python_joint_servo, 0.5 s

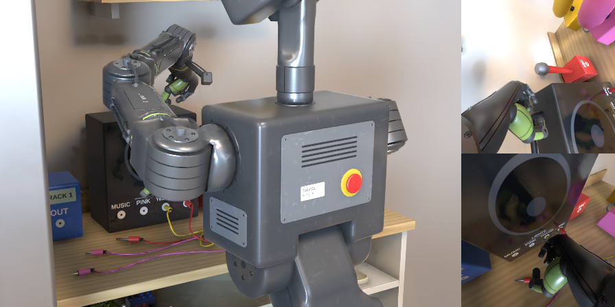R joints 63 15 -66 95 30 -95 133, 564 2 97, 29 53 -80, 57 -76 -30, 13, tips 17 27 107, 17 67 108, 7 43 74, -10 40 66, -22 39 59. L joints 104 -9 -86 45 75 -58 -21, 659 -123 303, 54 26 -80, -38 92 4, 16, tips 17 -25 107, 17 -69 108, 6 -44 74, -10 -40 66, -21 -39 59. Torso joints 460. Base. Camera -871 747 627, 80 -55 -25, -57 -82 0
right.servo_j([1.093, 0.269, -1.155, 1.660, 0.526, -1.653, 2.318])
right.gripper.move(0.013)
right.move_thumb(0.017, 0.027, 0.107)
right.move_index(0.017, 0.067, 0.108)
right.move_middle(0.007, 0.043, 0.074)
right.move_ring(-0.010, 0.040, 0.066)
right.move_little(-0.022, 0.039, 0.059)
left.servo_j([1.821, -0.149, -1.508, 0.792, 1.313, -1.014, -0.368])
left.gripper.move(0.016)
left.move_thumb(0.017, -0.025, 0.107)
left.move_index(0.017, -0.069, 0.108)
left.move_middle(0.006, -0.044, 0.074)
left.move_ring(-0.010, -0.040, 0.066)
left.move_little(-0.021, -0.039, 0.059)
torso.move(0.460)
base.move(0.000, 0.000, 0.000)

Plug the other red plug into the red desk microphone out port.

right.servo_j([1.148, 0.171, -1.341, 1.567, 0.459, -1.594, 2.125])
right.move_thumb(0.017, 0.027, 0.106)
right.move_middle(0.007, 0.044, 0.074)
right.move_ring(-0.010, 0.040, 0.065)
right.move_little(-0.021, 0.039, 0.059)
left.move_middle(0.006, -0.044, 0.075)
